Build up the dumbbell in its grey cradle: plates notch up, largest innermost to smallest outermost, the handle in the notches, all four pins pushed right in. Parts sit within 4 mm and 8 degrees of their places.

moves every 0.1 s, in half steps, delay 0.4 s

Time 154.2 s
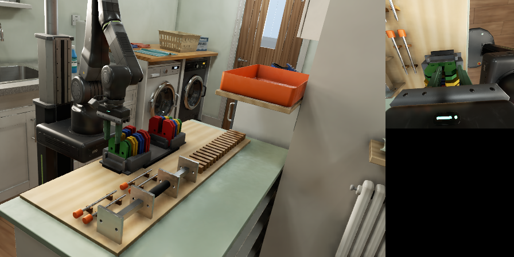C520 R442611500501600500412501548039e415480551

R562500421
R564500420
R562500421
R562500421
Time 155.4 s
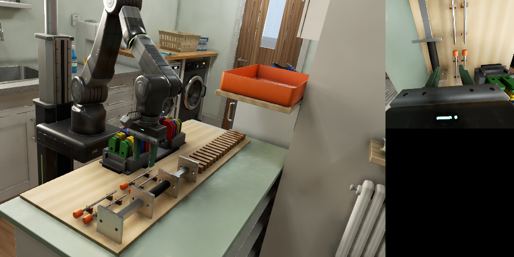C520 R480610455499600500413499549046e443497519

R506508498
hold
hold
hold
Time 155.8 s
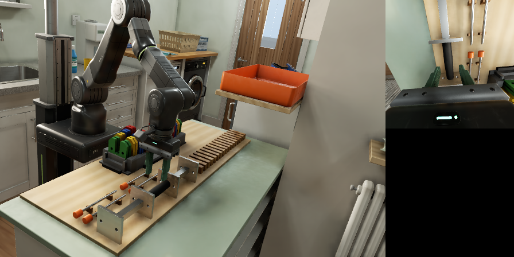C520 R488616450500600500413500549046e449503515

hold
hold
R500498504
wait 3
R499510503
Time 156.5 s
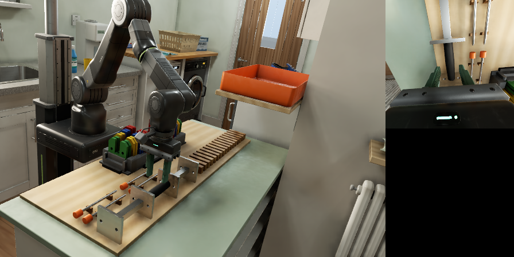C520 R488616450500600500413500549046e449503514

R499526503
R499542503
R499550503
R499554503
R499552503
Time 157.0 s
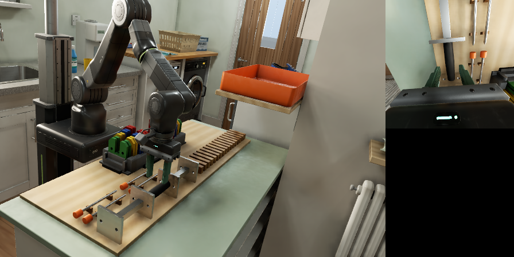C520 R488619450500600500413500549046e450504514

R499540503
R499526503
R499512503
R499502503
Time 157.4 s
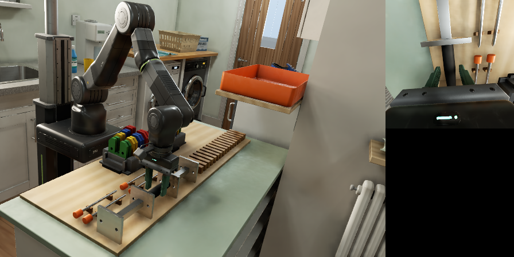C520 R488631450500600500413500549046e454509509

hold
R499498503500500500468
hold
hold
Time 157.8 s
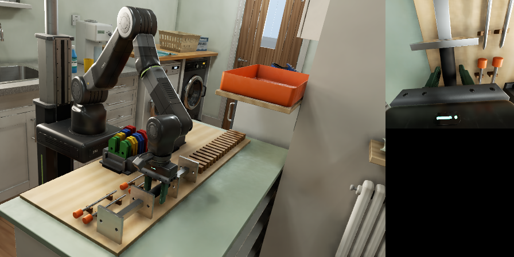C520 R488635451500600500413500549046e455511508

hold
hold
hold
hold
hold
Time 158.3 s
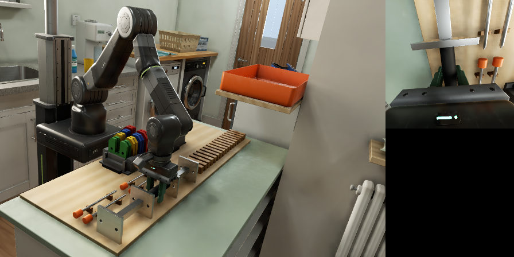C520 R488635450500600500413500549030e455511508

R497484503
R495468504
R488438507
R479416512
R467396519
R461394526
R458400531
R459410539
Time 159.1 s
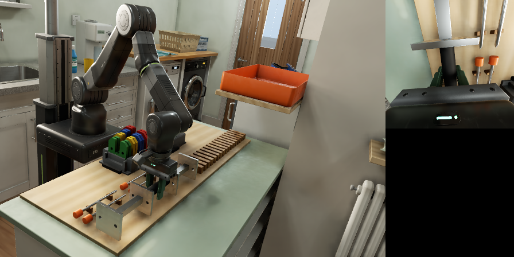C520 R487628451500600501413500549030e451505512

R464418552
R468426568
R476440582
R483454590
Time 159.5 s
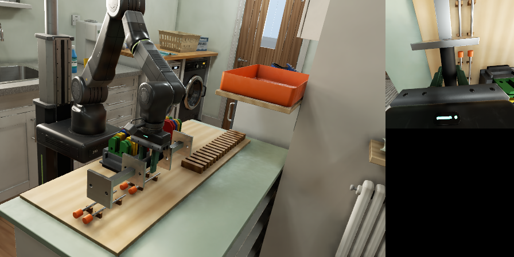C520 R478608457500600500413500549030e439493524

R492470597
R495482600500498500500
R498488601
R500488601
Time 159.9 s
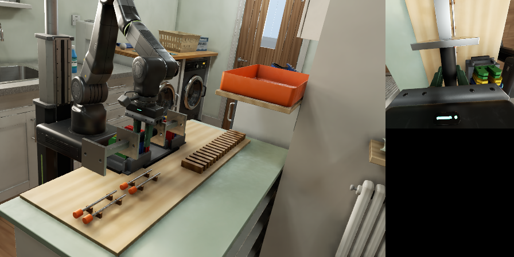C520 R472596473500600500413500550030e428485539

R500488601
R498490601
R497490599
R499490599
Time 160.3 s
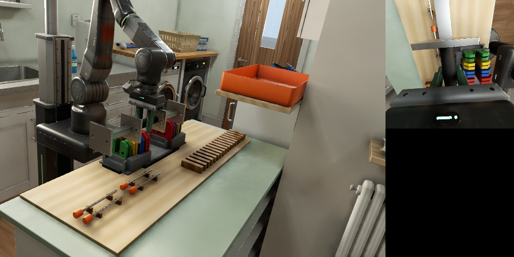C520 R471594494500600500413500549030e420481552

R499490599
R500492596
R499502582
R498518563
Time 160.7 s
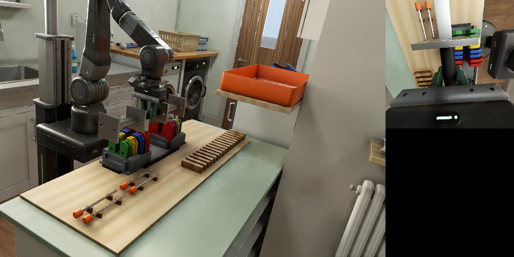C520 R471594516500600500413500549030e410479561

R500534540
R501544521
R501538508
R499522503
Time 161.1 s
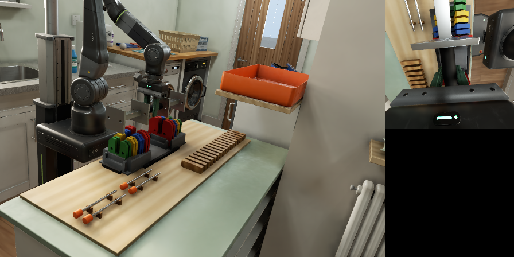C520 R471596535500600500413500549030e405479563

R498504501
R498494501
hold
hold
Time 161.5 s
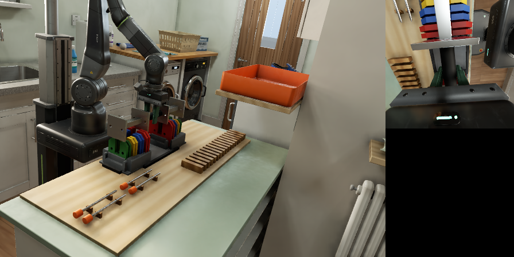C520 R471607539500600500413500549030e414479562

hold
hold
hold
R499490498
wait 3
R497496503
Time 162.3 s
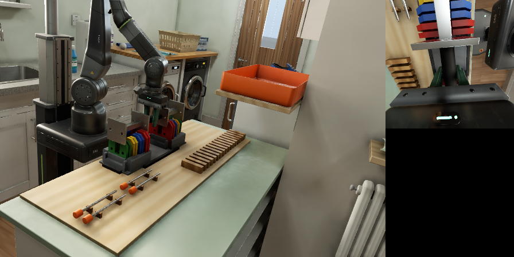C520 R471608539500600500413500549030e415479562

R497502503
R499506503
R498508501502500499500
R498516501
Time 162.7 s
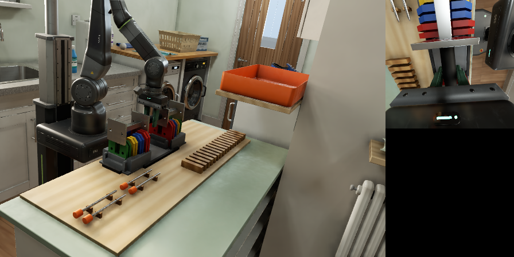C520 R471609539500600500413500549030e416480562

R497520499
R498524501
R498524501
R496520501
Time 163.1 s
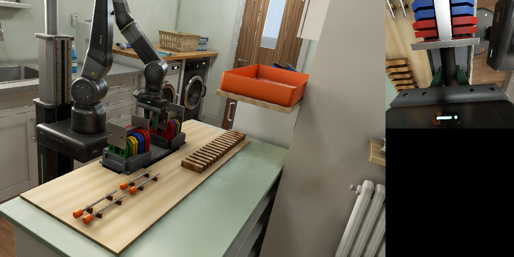C520 R471614539501600501413500549030e421480562

R497514499
R497510499
R498510501
R496508501
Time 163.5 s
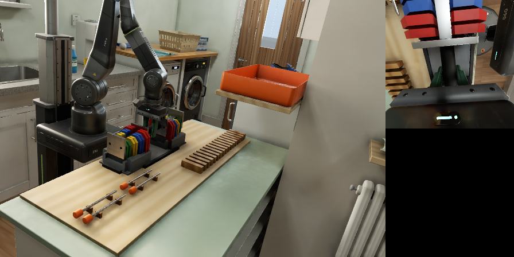C520 R471622539500600501413500549030e430482560

R496516501500500500514
R498510501
hold
hold
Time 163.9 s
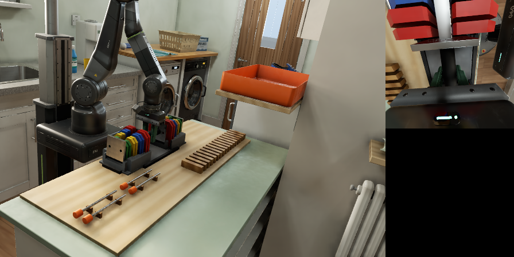C520 R471626539500600501413500549030e436484560

hold
hold
R497480499
R497458499
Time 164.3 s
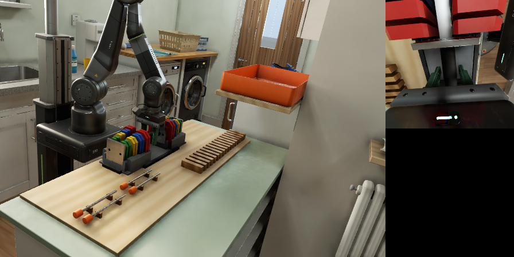C520 R471628539501600501413500549044e438485559

R497434499
R498418501500500500483
R500420500
R498436494503500501500
R494454472504500500500
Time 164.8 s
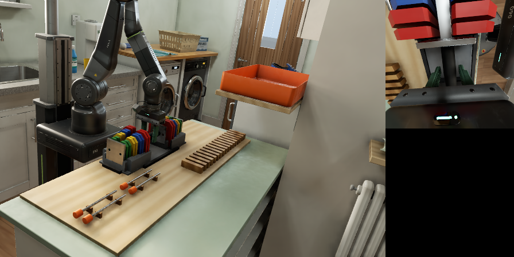C520 R471622539500600501413500549044e427482561

R487470449506500498500
R480482424507500495500
R475490407509500495500
R472498399511500494500
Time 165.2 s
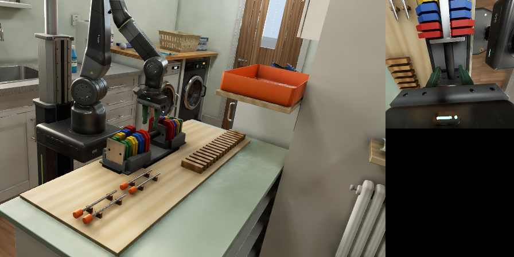C520 R470606538501600502413500549028e412479562

R474500397511500494500
R473500395511500494500
R472500397511500496500
R472500397512500493500
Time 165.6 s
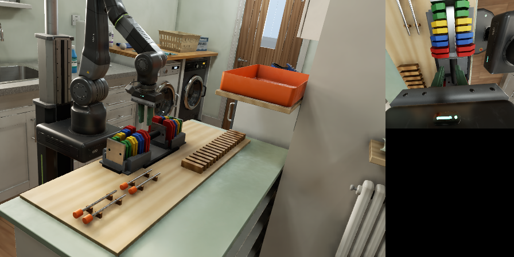C520 R466602521505600509413500549027e413479558

R474500397512500493500
R474500397512500493500
R472500399512500493500
R472498399512500493500
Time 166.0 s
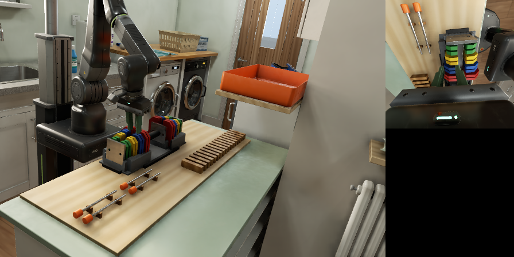C520 R460602498510598518413500549027e420482544

R473498401514500492500
R473498401514500492500
R473498401512502493500
R473498401512502493500
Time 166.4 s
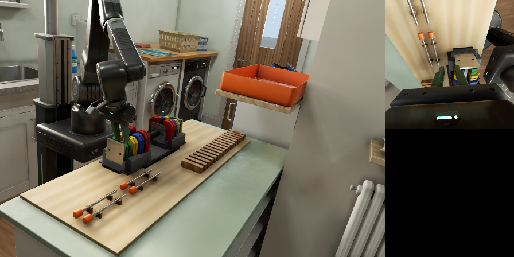C520 R453602475516595528413500549027e423488525

R473498401512500493500
R473502401510500492500
R475512405510500492500
R477532417509500495500
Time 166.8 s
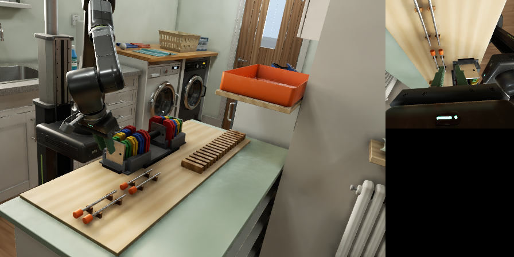C520 R447602452521590538413499549027e423499504

R481556434509500495500
R490578461507500495500
R494588483505500496500
R499574498
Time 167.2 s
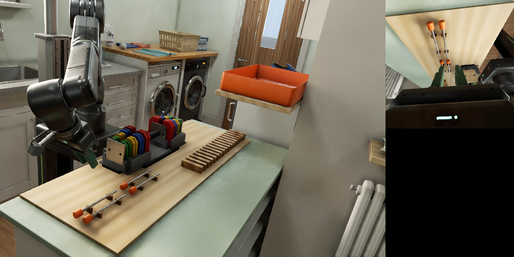C520 R441604430526585546413500549027e421515485

R501552502500502500500
R500528504
R499514503500500500500
hold
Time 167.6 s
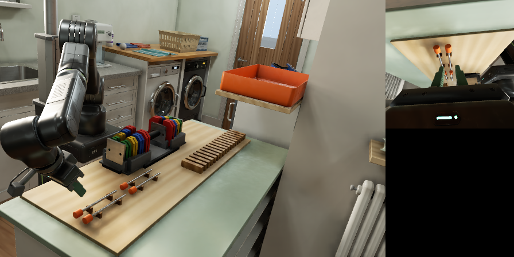C520 R439621422528581551413500549027e421529474

hold
hold
hold
hold
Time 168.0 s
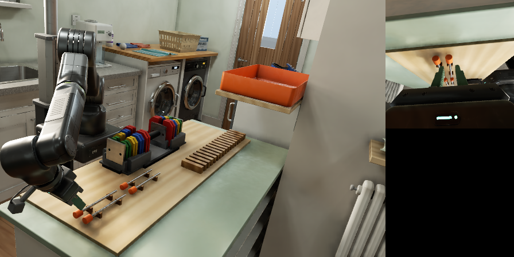C520 R439627422529581551413500549027e421532473

hold
R500498504
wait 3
R500508504
R500518504
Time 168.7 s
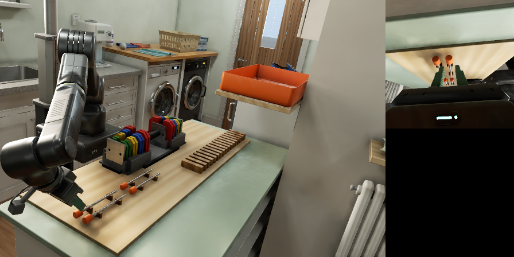C520 R439627422528581551413500549027e421532473

R501528504
R501530502
R499526503
R499520503
R499510503
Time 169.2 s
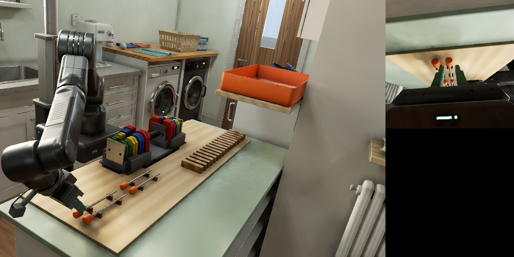C520 R440631422529581551413500549027e421533472

hold
hold
R499498503500500500483
hold
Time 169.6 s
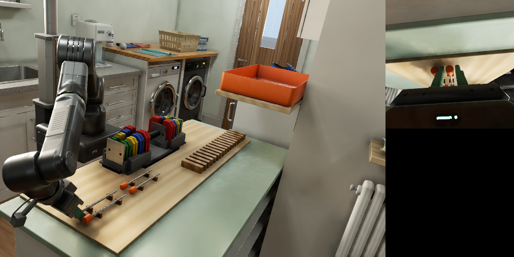C520 R440636422529581551413500549027e422536471

hold
hold
hold
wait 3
R500480504
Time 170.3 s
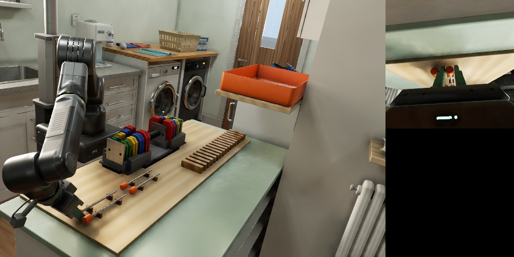C520 R439636422528581551413500549019e422536470

R497458508
R490438519
R479428536
R467436560
R455456579
R448478588
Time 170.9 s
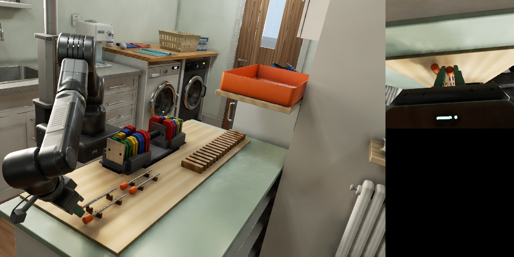C520 R439630423528581551413500549019e421530474

R446492593
R447498593
R452498587
R465498567
